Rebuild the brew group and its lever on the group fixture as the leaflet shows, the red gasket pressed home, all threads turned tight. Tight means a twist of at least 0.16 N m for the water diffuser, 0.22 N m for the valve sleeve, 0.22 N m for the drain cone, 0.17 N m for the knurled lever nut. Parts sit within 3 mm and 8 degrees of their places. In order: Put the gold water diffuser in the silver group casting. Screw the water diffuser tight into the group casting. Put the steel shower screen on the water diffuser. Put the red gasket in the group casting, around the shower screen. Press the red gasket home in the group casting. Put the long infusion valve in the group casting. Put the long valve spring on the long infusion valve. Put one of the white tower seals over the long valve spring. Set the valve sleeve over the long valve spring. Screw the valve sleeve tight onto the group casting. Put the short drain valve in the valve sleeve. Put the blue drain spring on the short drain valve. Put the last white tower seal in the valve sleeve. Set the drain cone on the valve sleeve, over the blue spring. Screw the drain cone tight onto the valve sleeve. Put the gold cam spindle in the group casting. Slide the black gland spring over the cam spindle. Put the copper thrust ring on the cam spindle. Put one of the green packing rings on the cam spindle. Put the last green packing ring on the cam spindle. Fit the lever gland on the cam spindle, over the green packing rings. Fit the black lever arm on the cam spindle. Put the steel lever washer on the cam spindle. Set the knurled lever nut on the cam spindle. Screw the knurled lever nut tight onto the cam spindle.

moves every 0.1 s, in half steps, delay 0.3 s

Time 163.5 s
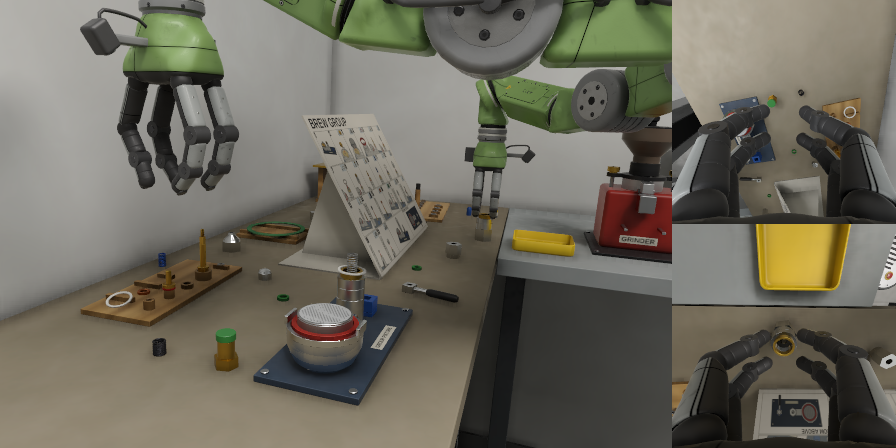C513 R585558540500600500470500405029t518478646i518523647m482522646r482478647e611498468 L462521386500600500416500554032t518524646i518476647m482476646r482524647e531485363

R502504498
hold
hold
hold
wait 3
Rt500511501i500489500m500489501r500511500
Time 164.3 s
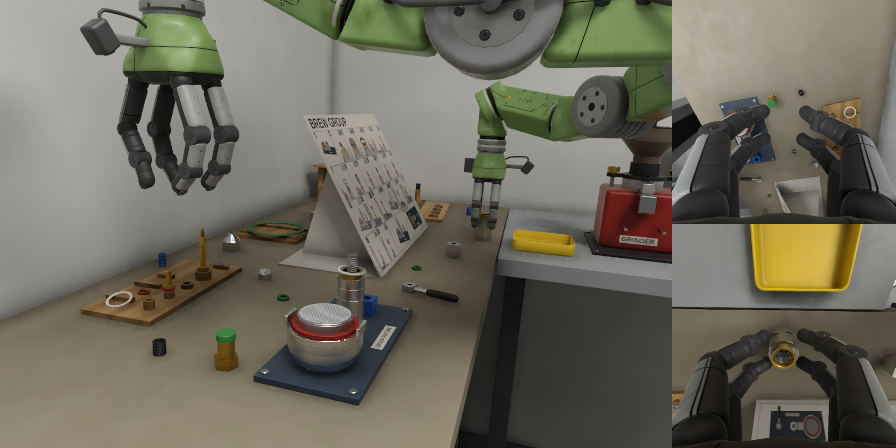C513 R585563540500600500470500405029t518478646i518523647m482522646r482478647e611500467 L462521386500600500416500554032t518524646i518476647m482476646r482524647e531485363

hold
Rt500508500m500491500
Rt500507498i500494499r500505499
Rt500508497i500492498m500493498r500507498
Rt500510496i500489497m500491497r500510497
R499498496t500510496i500487496m500488496r500512496
Rt500510496i500485495m500487495r500512496
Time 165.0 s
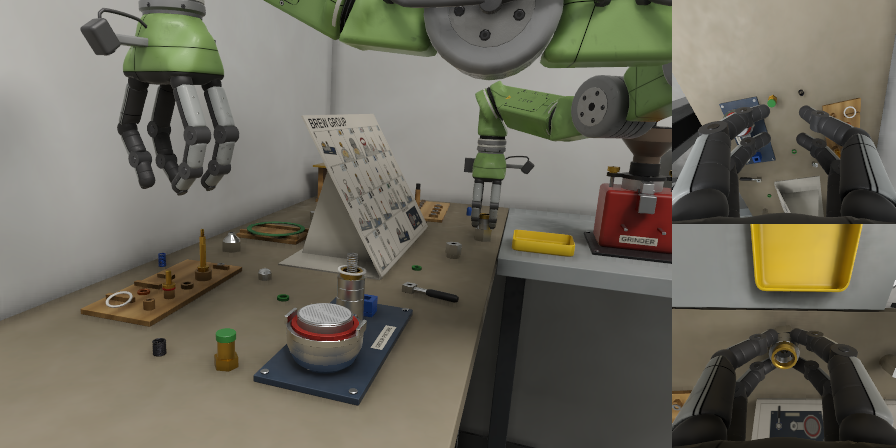C513 R585563540500600500470500405012t518486647i518515647m482514648r482486647e611500467 L462521386500600500416500554032t518524646i518476647m482476646r482524647e531485363

Rt499510495i500484494m500486494r500513495
Ri500483492m500485493r500514494
hold
R502498500
R502496500
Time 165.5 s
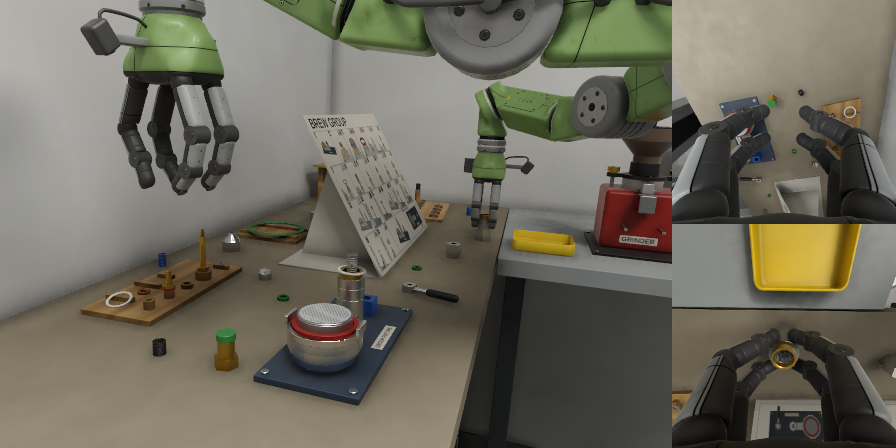C513 R585563540500600500470500405007t519489647i518512647m482512647r482488647e611501467 L462521386500600500416500554032t518524646i518476647m482476646r482524647e531485363

R502492500
R502486498t499500500i500500499m500499500r500501499
R502480498r500502499
R500478498t498502501i500498499r500504498
R500474500t498504500i500496499m500496499r500506498
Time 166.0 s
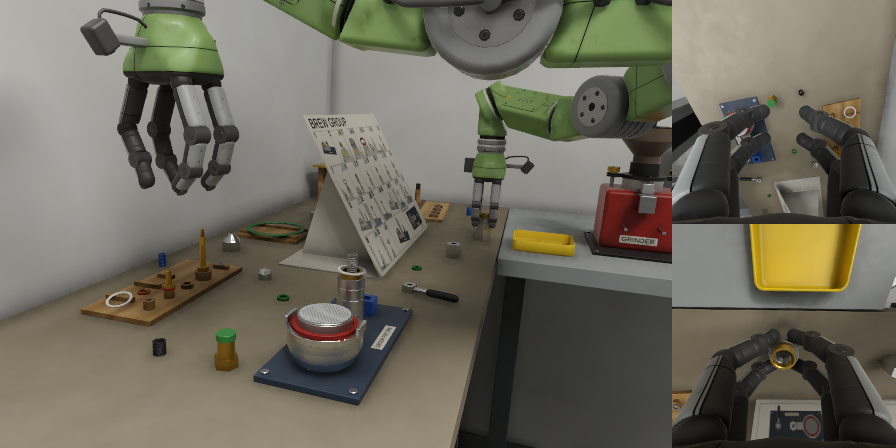C513 R585562540500600500470500405007t519488646i518512647m482512647r482488647e611500467 L462521386500600500416500554032t518524646i518476647m482476646r482524647e531485363

R502476498t498506499i500493498m500494498r500508497
R502484498t499507497i500491497m500492496r500510496
hold
hold
Rt501501498i500497499m500496499r500501500
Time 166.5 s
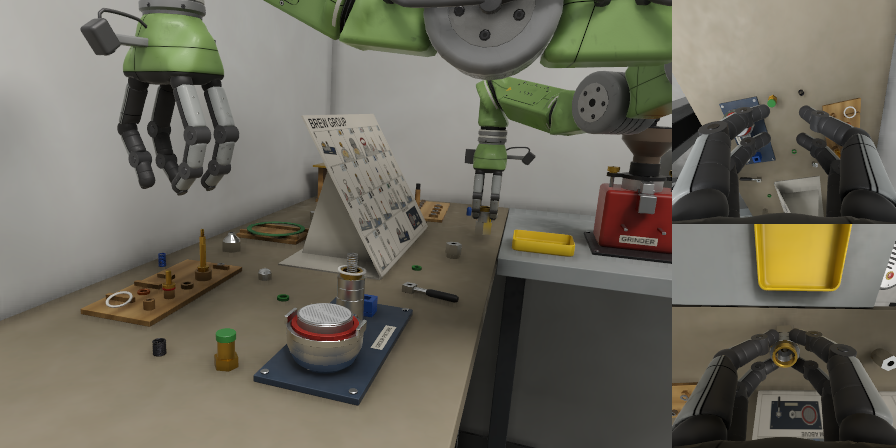C513 R585558540500600500470500405010t518488648i518513647m482514648r482488647e611499467 L462521386500600500416500554032t518524646i518476647m482476646r482524647e531485363

Ri500495499m500494499
R499494496t501501497i500493498m500492498
R490488484500492500500t500503497i500492497m500490497r500504499
R478482466500484500500t499505497i500491496m500490496r500506498
R466480446500472500500t498507499r500509497
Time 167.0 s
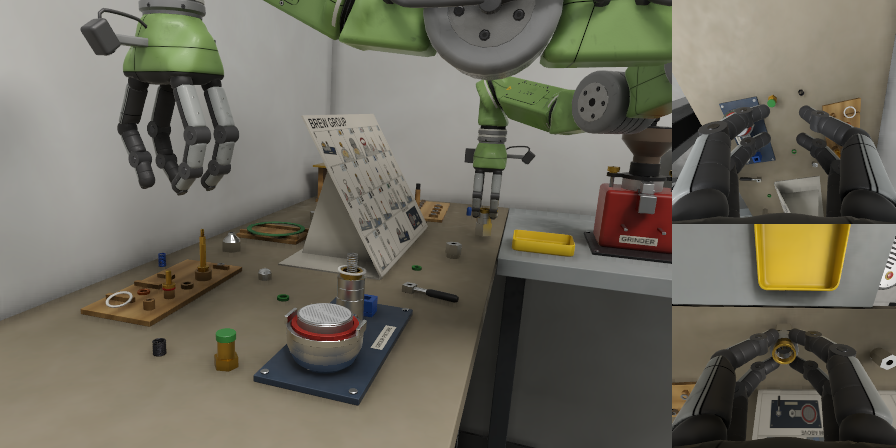C513 R585558540500600500470500405010t519487647i518513647m482513647r482487647e611499467 L462521386500600500416500554032t518524646i518476647m482476646r482524647e531485363

R457480436500464500500
R452482433500460500500t499503501i500501500m500501499r500504498
R456482438500460500500t499504500r500506497
R459482444500460500500t498506500m500501499r500509497
R460484449498460500500t498506498i500497499m500498498r500510496
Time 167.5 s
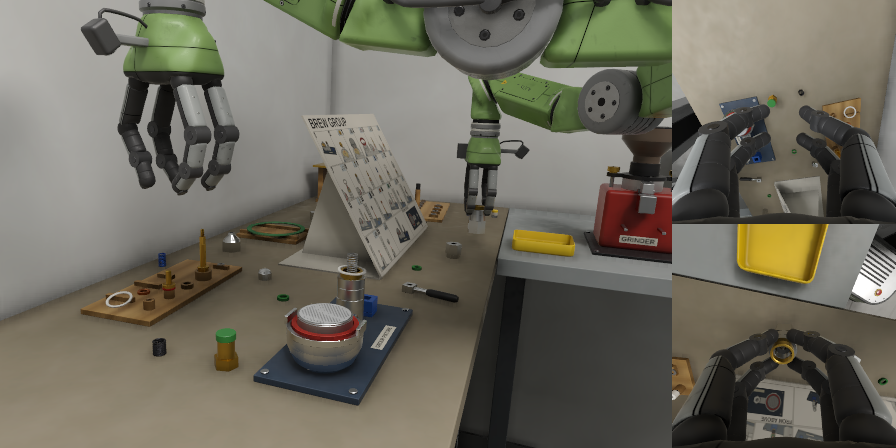C513 R577554529500600500491500400008t519487647i518511646m482511647r482486648e610499460 L462521386500600500416500554032t518524646i518476647m482476646r482524647e531485363

R463484451498460500500i500494499m500494498
R465482452498460500500t499504497i500490498m500489498
R465480454500460500500
R466482458500460500500
R468484458498460500500
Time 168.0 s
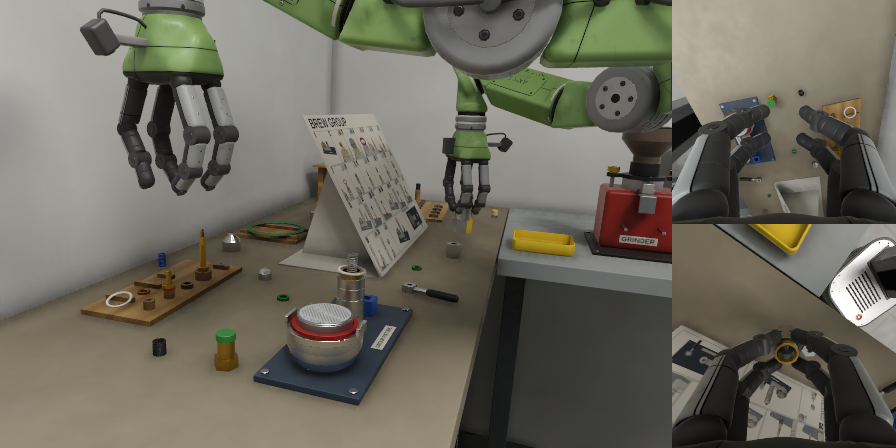C513 R566550515501600500527500404009t518490647i518515648m482516647r482490646e610497453 L462521386500600500416500554032t518524646i518476647m482476646r482524647e531485363

R469482460498460500500
R469482460500460500500
R469482462500460502500
R469480462498460502500
R471482461498460500500e491502496
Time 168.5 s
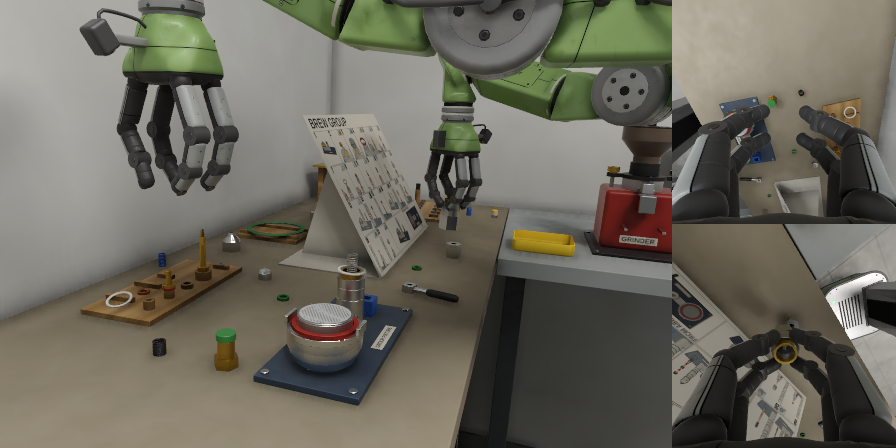C513 R557546504501600500559499419009t518489647i518514648m482514648r482489646e609495449 L462521386500600500416500554032t518524646i518476647m482476646r482524647e531485363

R471480463500460500500e489502496
R471482463500460500500e490500494
R472480465500460500500e489494496
R474482465500460500500e489496496
R474480465500460500500e489494496
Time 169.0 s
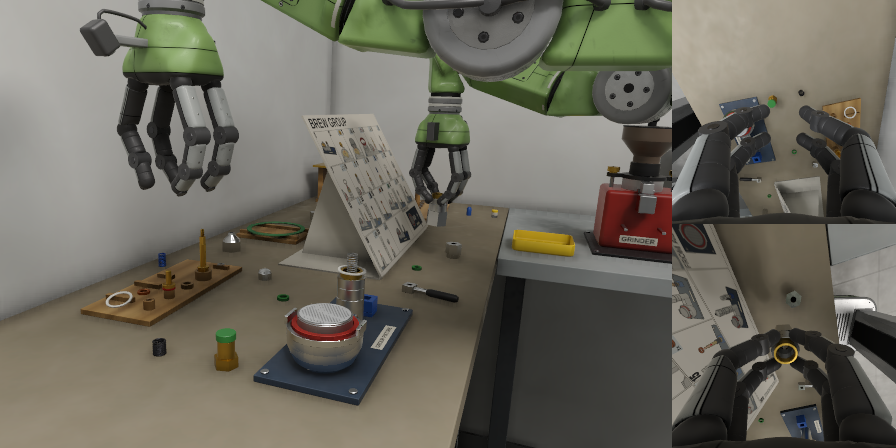C513 R549542495501600500584500446009t518489647i518514648m482514648r482489646e607494446 L462521386500600500416500554032t518524646i518476647m482476646r482524647e531485363

R475480462498460500500e489496496
R476480464498460500500e487496497
R474480465500460502500e487496497
R474480465500460502500e485496497
R476482464500460500500e485494497
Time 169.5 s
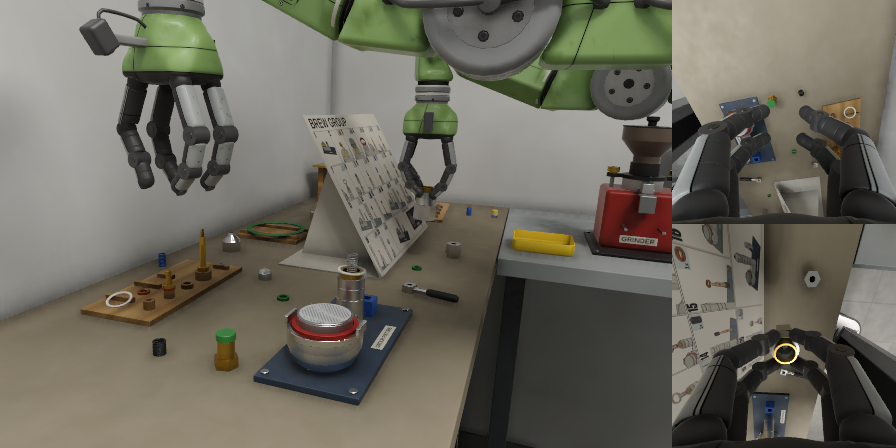C513 R541538485501600500598499479009t518489647i518514648m482514648r482489646e604493445 L462521386500600500416500554032t518524646i518476647m482476646r482524647e531485363

R476482464500460500500
R475482462498460500500
R477482462498460500500e487494495
R478482464500460500500e487494495
R478480464500460502500e485492495
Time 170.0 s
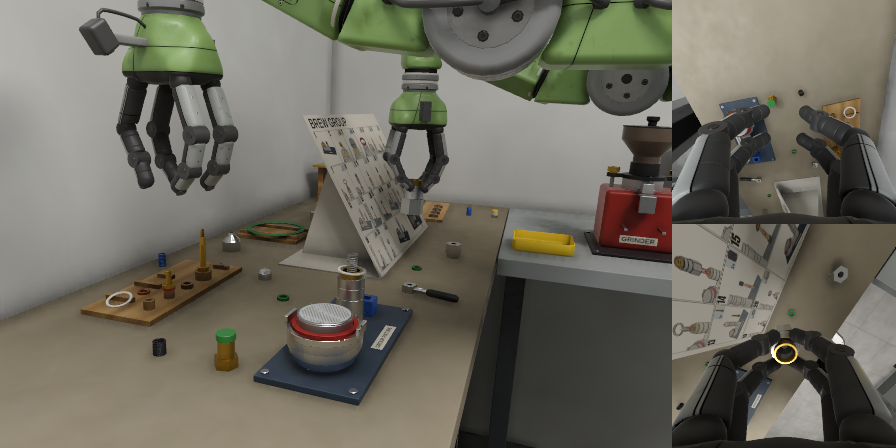C513 R534534477500600501599499515009t518489647i518514648m482514648r482489646e601492443 L462521386500600500416500554032t518524646i518476647m482476646r482524647e531485363

R477480462498460502500e486490493
R479484460498460500500e484494493
R479484460500460500500e482492494
R479482460500460500500
R479482460500460500500
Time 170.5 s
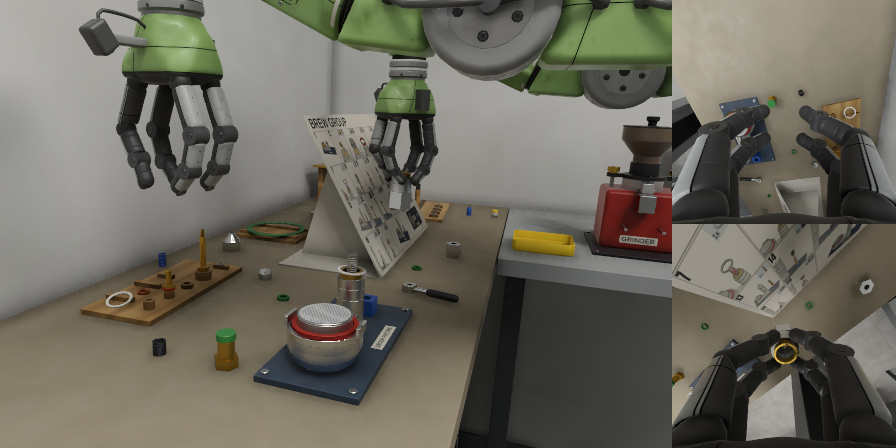C513 R528530467500600500587500549009t518489647i518514648m482514648r482489646e598489442 L462521386500600500416500554032t518524646i518476647m482476646r482524647e531485363

R480484457500460502500e484494491
R480484457500460502500e483496489
R482484455498460500500e483494489
R480484455498460500500e481486490
R481488453500460500500
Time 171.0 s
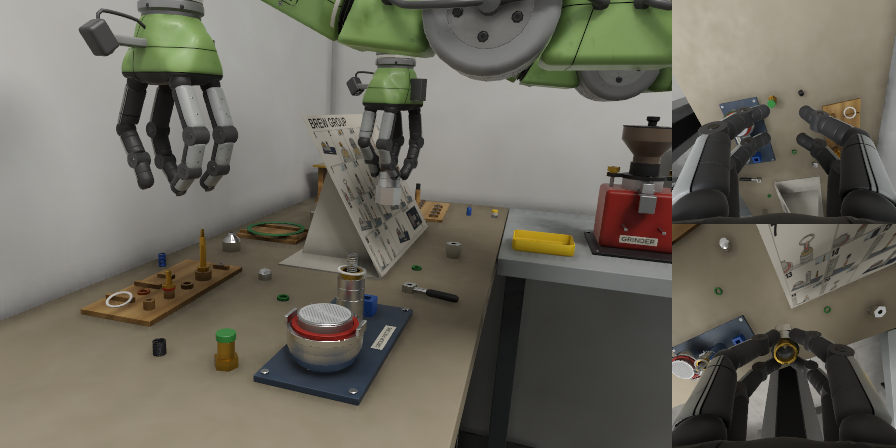C513 R522526456499600501564500577009t518489647i518514648m482514648r482489646e594487440 L462522386500600500416500554032t518524646i518476647m482476646r482524647e531485363

R483488451500460502500
R484490448500460502500
R482490447498460500500
R484490444498460500500
R484492444498460502500
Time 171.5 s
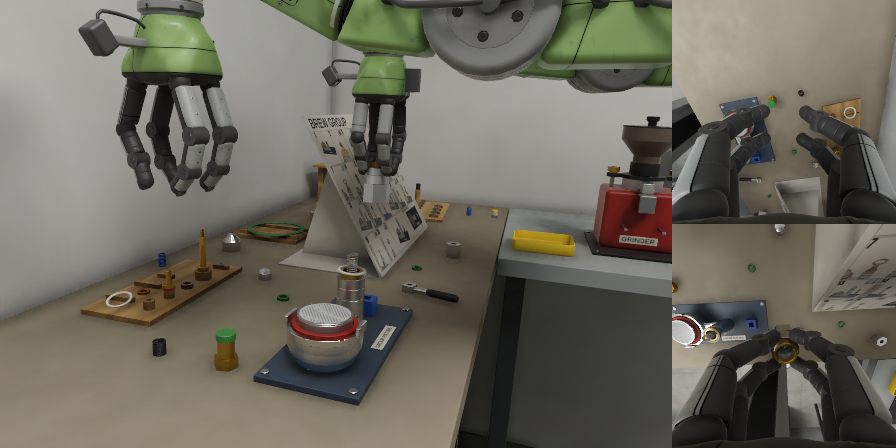C513 R516524444499600501533499594009t518489647i518514648m482514648r482489646e590484436 L462522386500600500416500554032t518524646i518476647m482476646r482524647e531485363

R485496440500460502500
R486498436500460500500
R487500433500460500500
R488504429498460500500
R489510423498460502500
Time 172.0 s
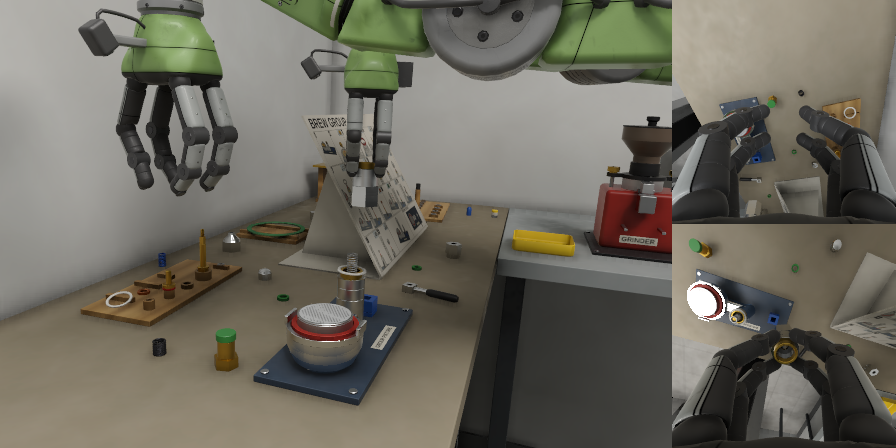C513 R511523429499600500497500600009t518489647i518514648m482514648r482489646e586482432 L462522386500600500416500554032t518524646i518476647m482476646r482524647e531485363

R491516422498464502500
R494524438498472502500
R498528462500482500500
R500518484
R503506497
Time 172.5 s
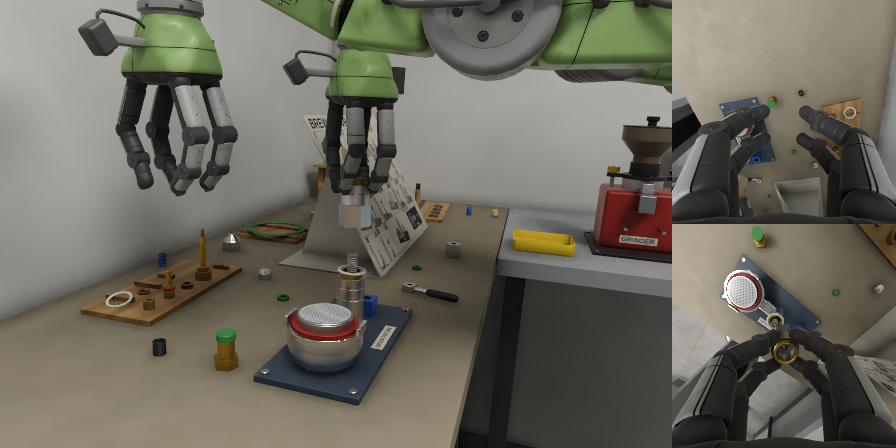C513 R507526410499600500464500593009t518489647i518514648m482514648r482489646e582481425 L462522385500600500416500554032t518524646i518476647m482476646r482524647e531485363

hold
hold
hold
hold
hold
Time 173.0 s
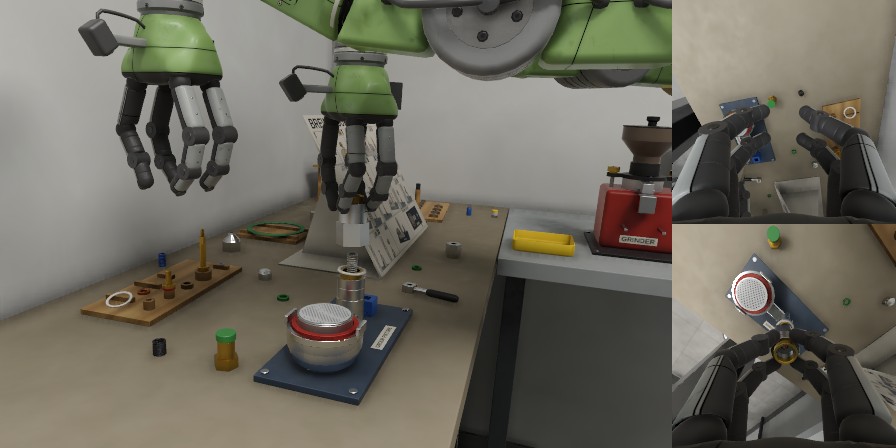C513 R507530407499600500459500591009t518489647i518514648m482514648r482489646e581483423 L462522386500600500416500554032t518524646i518476647m482476646r482524647e531485363

hold
hold
R505496503
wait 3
R504502501
R504508501
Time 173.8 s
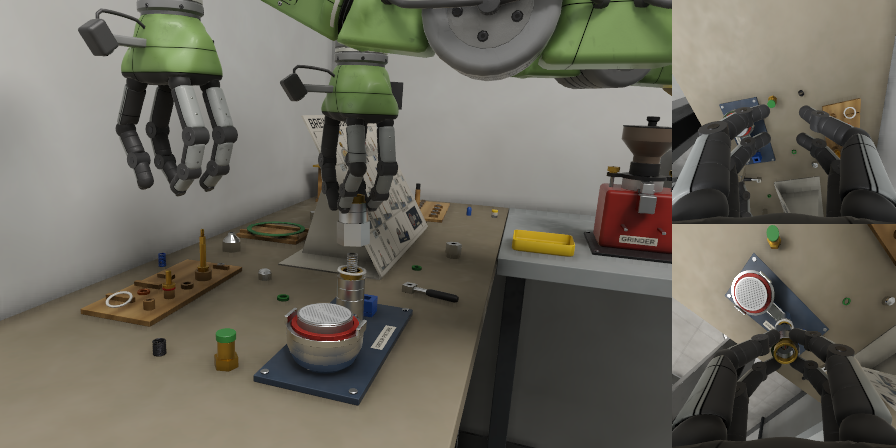C513 R507530407499600500459500591009t518489647i518514648m482514648r482489646e582483423 L462522385500600500416500554032t518524646i518476647m482476646r482524647e531485363

R504512501
R502512502
R502512502
R504512501
R504518501
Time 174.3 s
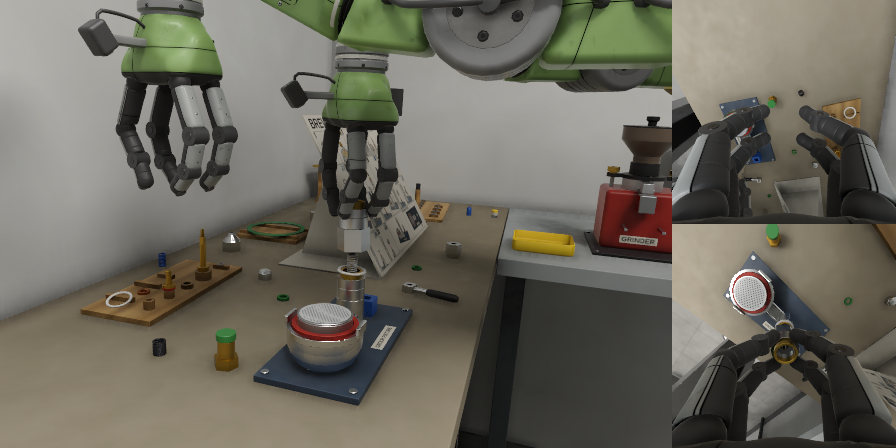C513 R507532407499600500459500591009t518489647i518514648m482514648r482489646e582484423 L462522385500600500416500554032t518524646i518476647m482476646r482524647e531485363

R504524501
R502520502
R502514500
R504506499
R504504501
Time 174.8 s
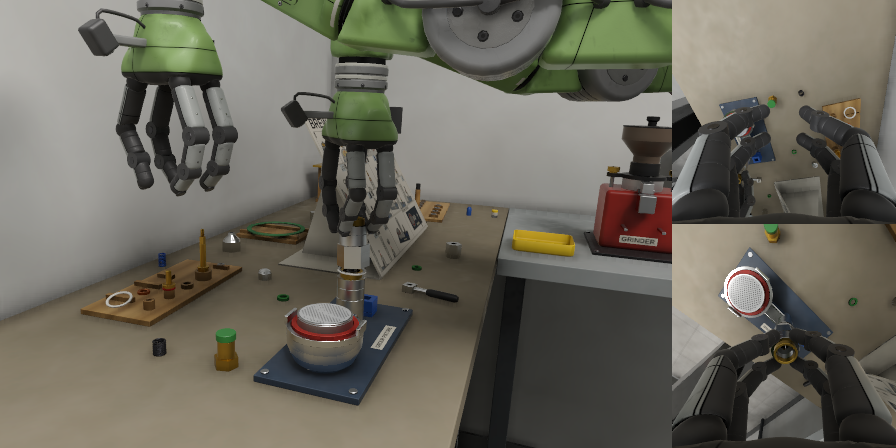C513 R507537407499600500459500591009t518489647i518514648m482514648r482489646e582487424 L462522385500600500416500554032t518524646i518476647m482476646r482524647e531485363

hold
hold
R503500503
R503498503500502498500
R503500503500522498500
R503500503500546498500
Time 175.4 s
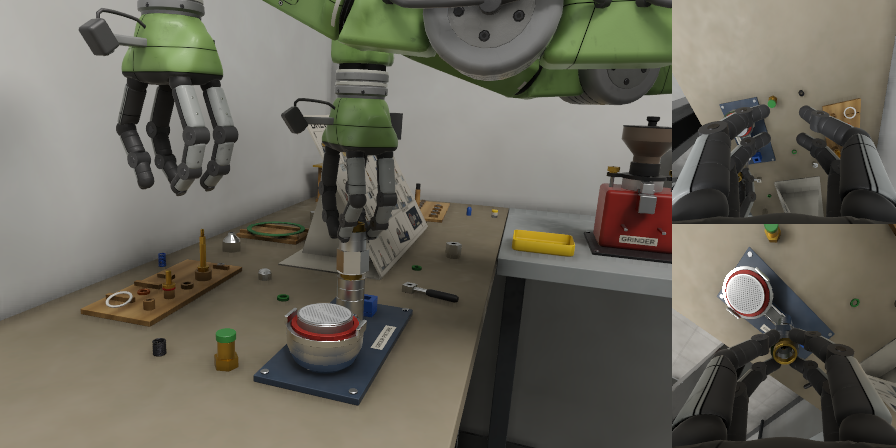C513 R507538407499600500459500591008t518489647i518513648m482513648r482489646e583488424 L462521385500600500416500554032t518524646i518476647m482476646r482524647e531485363

R502500502500574500500
R502500502500596500500
R504500499500608500500
R504500499500612500500
R504500499500612500500t501500500i500497498m500497498r500500501
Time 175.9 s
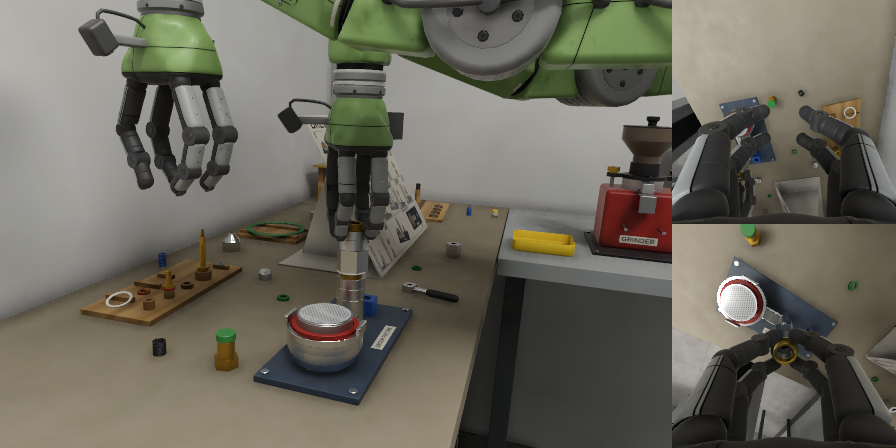C513 R507538408500600500487500599008t518489647i518513648m482514648r482489646e582489424 L462522385500600500416500554032t518524646i518476647m482476646r482524647e531485363

R504500499500612500500i500496496m500495497
R504500499500610500500i500495495m500493496
R502500500500610500500t499502499i500493494m500492495r500502500
R502500502500610500500t498503499i500492495m500491496r500504499
R502500502500612500500t497505498i500491497r500507497
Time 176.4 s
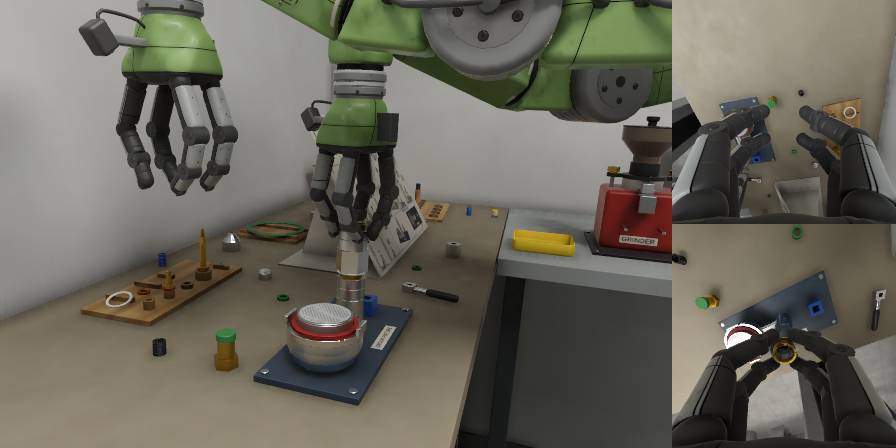C513 R507538408500600500575500566010t519488647i518513647m482513647r482487647e581494423 L462522386500600500416500554032t518524646i518476647m482476646r482524647e531485363

R502500502500612500500
R502500502500610500500e492506500
R504500501500610498500t501504499i500500503m500500502r500504499e494500501
R504500501500612498500t501506498i500500504m500499502r500506498e496498501
R504500501500612500500t501507498i500499504m500498502r500508497e496500501
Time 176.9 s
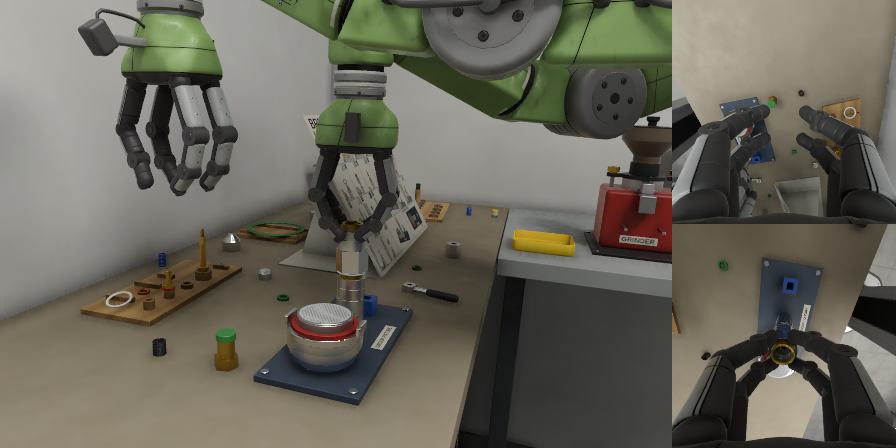C513 R507538407499600500599500483009t518487647i518511645m482512646r482486648e580499423 L462522385500600500416500554032t518524646i518476647m482476646r482524647e531485363

R504502499500610500500t500508497m500495500r500509496e498502500
R504502499500610500500i500494498m500493498r500509496e498502500
R504502499500612500500t498506497i500493494m500490495e496500501
R502502502500612500500
R502500502500612500500e498500500 Le498502500
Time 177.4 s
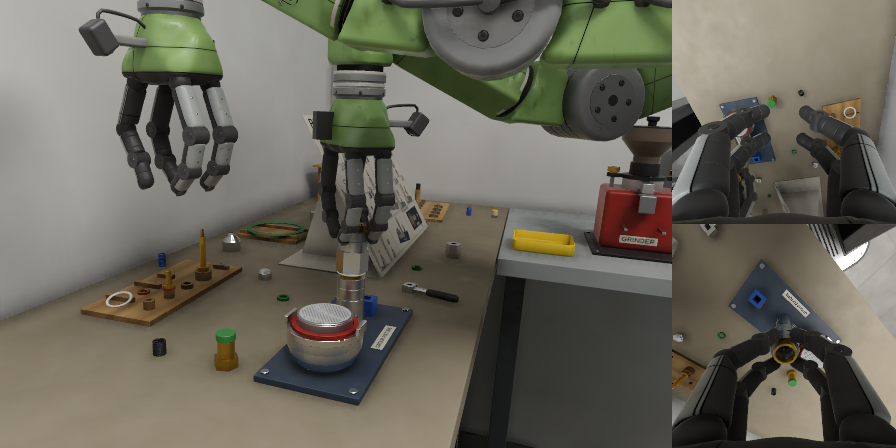C513 R507538408500600500532500405009t519490647i518515651m482514649r482489646e579499423 L462522386500600500416500554032t518524646i518476647m482476646r482524647e531485363

R502500502500610500500t499498501m500496498r500499501e498498500
R504500499500610500500t499497502m500494497r500498502
R504500499500612500500t499497502m500492496
R502500502500610500500t498499500m500490495
R502500502500610500500t498502498i500495497m500490496r500503499
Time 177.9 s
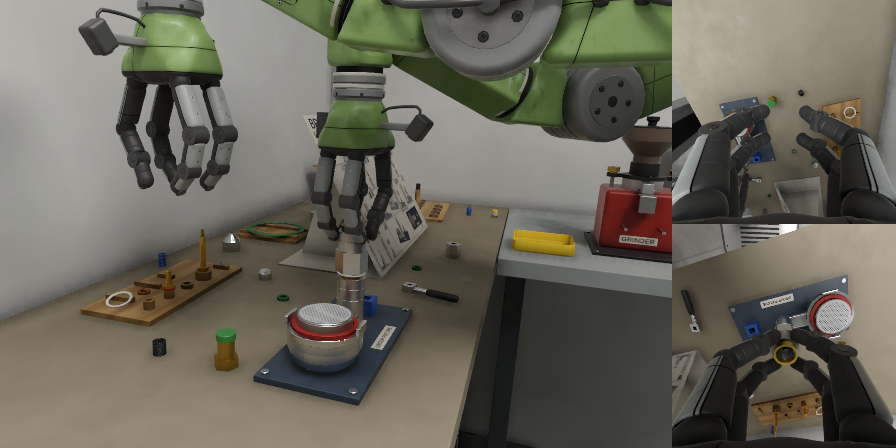C513 R507539408500600500438500421009t519489646i518514647m482514648r482489646e579499423 L462521385500600500416500554032t518524646i518476647m482476646r482524647e531485363

R504500501498604500500t499506496i500495496m500490497r500507497
R504500501498568502500
R504498501500528502500
R504498499t501505500m500500501r500504498
Rt501508500r500506498e504472501
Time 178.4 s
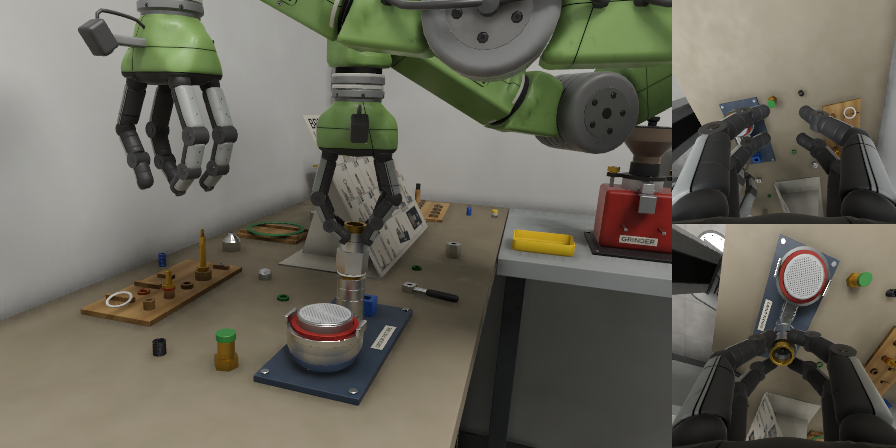C513 R507539408500600500400500506010t518485647i518511645m482511646r482486648e578503423 L462522385500600500416500554032t518524646i518476647m482476646r482524647e531485363

Rt501510500r500508497
Rt500510498m500497500r500509497
Rt499508497m500495499r500510497
R502500502t499505497i500495498r500507498
Rt500501499i500498499m500498499r500502499
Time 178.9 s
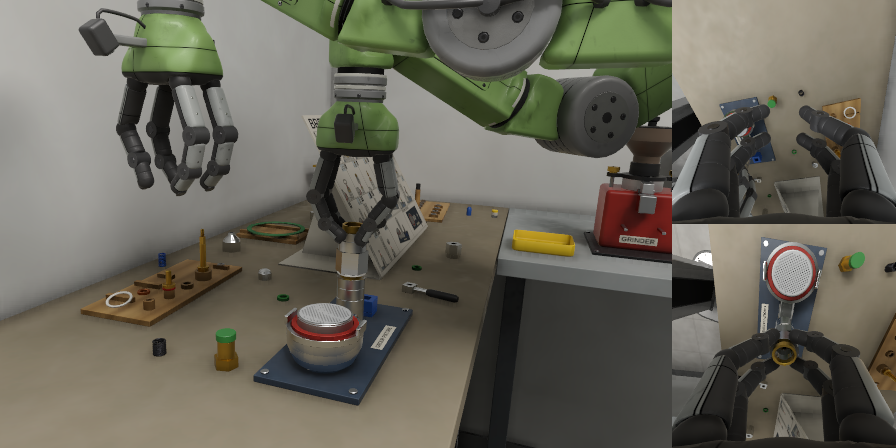C513 R507539407500600500402500519008t519489648i518514645m482514648r482488647e578504423 L462522385500600500416500554032t518524646i518476647m482476646r482524647e531485363

R502500502500498500500t500499501i500499500m500500499r500498500
Rt500498501i500501500m500501500r500498500
Rt500498500i500501500m500503500r500498500
R502500502500498500500t500497500i500502500m500503500r500497500
R502500502500494500500t499493499i500506500m500506500r500494500
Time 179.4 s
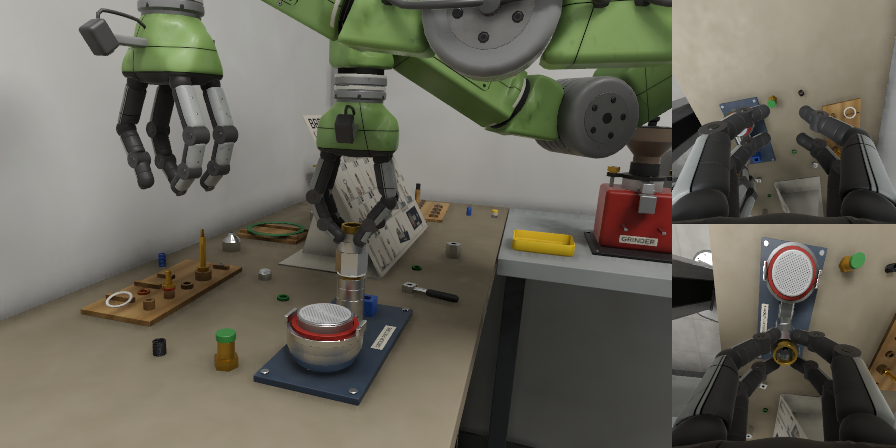C513 R507539408500600500402500518010t520489648i518515645m482514648r482487647e578504423 L462521385500600500416500554032t518524646i518476647m482476646r482524647e531485363

R502500502500476500500t499486498i500514500m500510499r500488499
R504500501498452500500t499489498i500514500m500508499r500491499
R504502499498422500500t499495499i500508501m500503499r500496500
R502504500500400500500t499500500i500501501
R502504500500390500500i500497501
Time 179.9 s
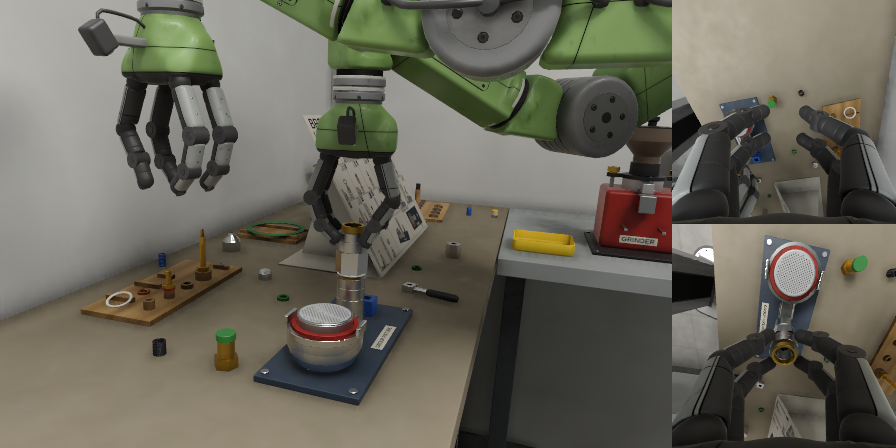C513 R507540408500600500401500511025t519481647i518522646m482521647r482480647e578504423 L462522385500600500416500554032t518524646i518476647m482476646r482524647e531485363

R504504499500386500500t500501500i500496500
R504504501500386500500i500495500
R504506501500384500500
R502504502500384500500
R502504500500386500500
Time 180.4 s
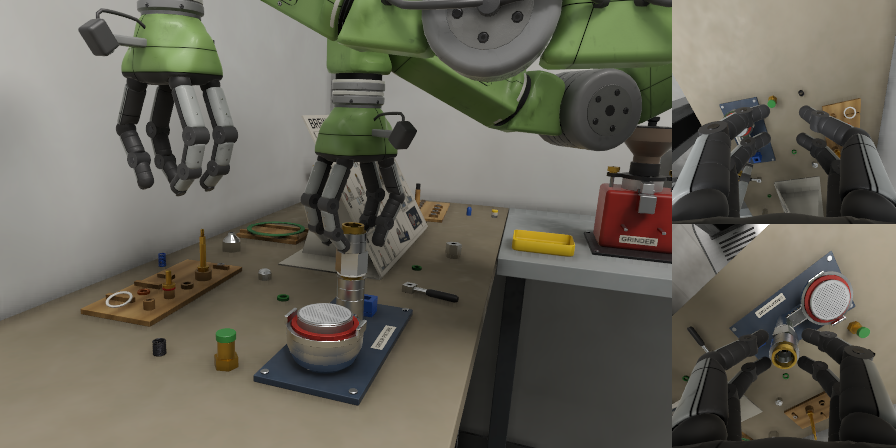C513 R507541408500600500420500440036t518476647i518528647m482524646r482476647e579502423 L462522385500600500416500554032t518524646i518476647m482476646r482524647e531485363

R502504500500386500500
R504506499498386500500
R504506501498384500500
R502504502500386502500
R502504502500384502500
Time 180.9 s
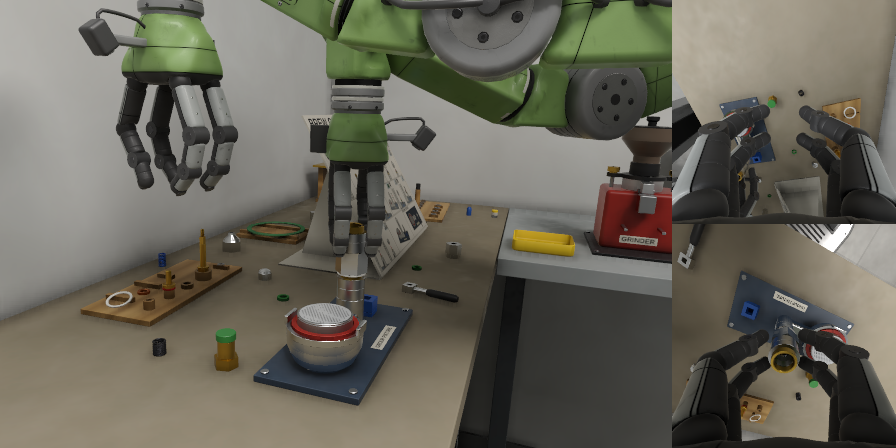C513 R507542408501600500520500402032t518476647i518524647m482524646r482476647e580498423 L462522385500600500416500554032t518524646i518476647m482476646r482524647e531485363

R504504499500386500500
R502504500500386500500
R502506500500384500500
R504506501500384500500
R504504501498386500500
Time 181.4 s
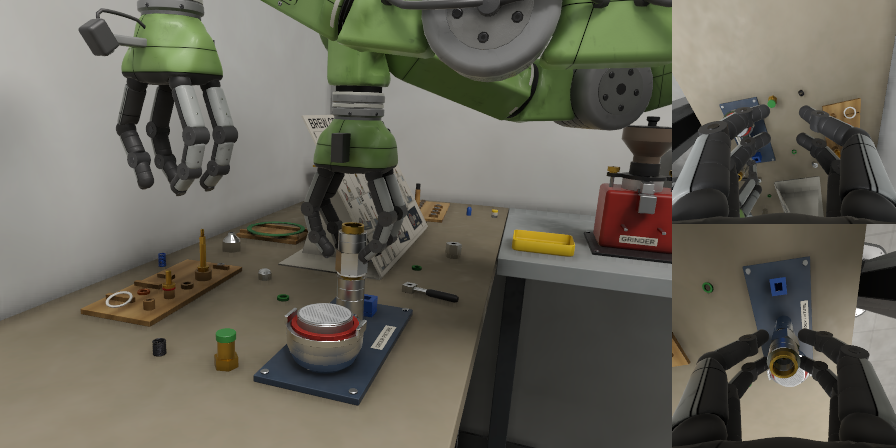C513 R507544408500600500594500466031t518476647i518524647m482524646r482476647e581495423 L462521385500600500416500554032t518524646i518476647m482476646r482524647e531485363

R502504502498386502500
R502504502500386502500
R504506501500384500500
R504504499500392500500
R502502500500430500500
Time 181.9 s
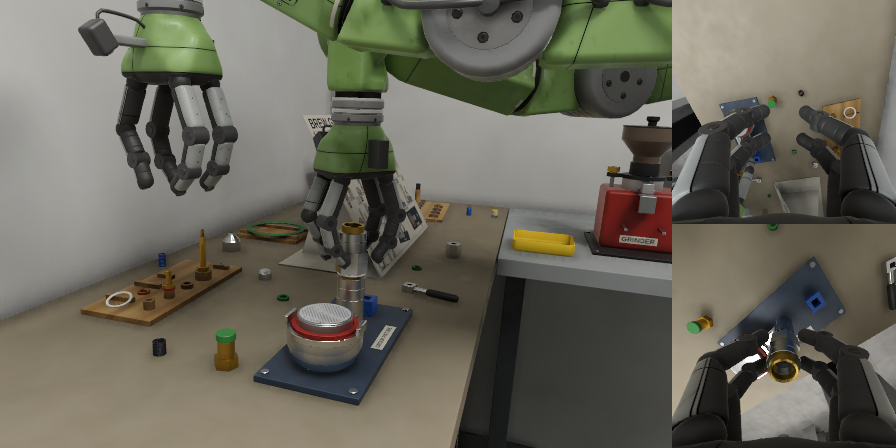C513 R507545407500600500584500554031t518476647i518524647m482524646r482476647e582492424 L462522385500600500416500554032t518524646i518476647m482476646r482524647e531485363

Re502458502
Re502460502
hold
hold
Rt500503500i500497500m500498500r500503500
